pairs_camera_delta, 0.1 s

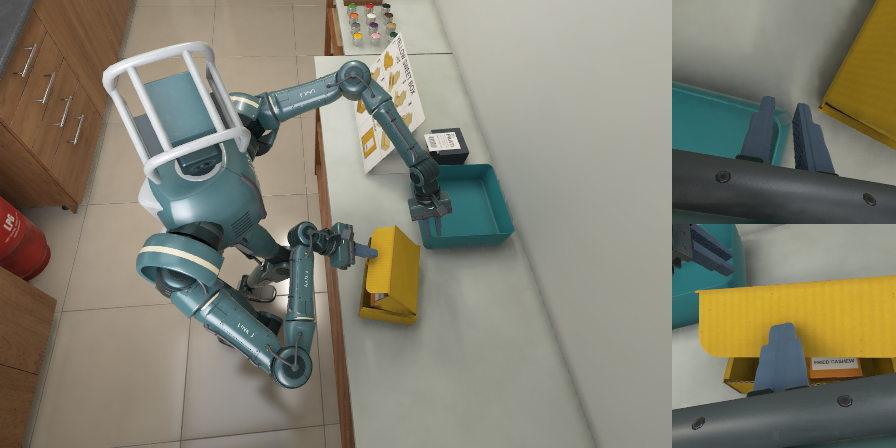R 97 79 1072, 85 24 46, 4 86 -51, 0. L 283 23 1162, 26 76 60, -97 21 15, 18. Base. Camera 1142, 6 -49 -87

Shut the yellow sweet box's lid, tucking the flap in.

R: position x=+1 y=+1 z=+0 rotation rx=+0.1 ry=+0.0 rz=+0.0 | L: position x=+4 y=+39 z=-9 rotation rx=+5.9 ry=+0.3 rz=+8.9 | base forward=+0 left=+0 turn_left=+0.0
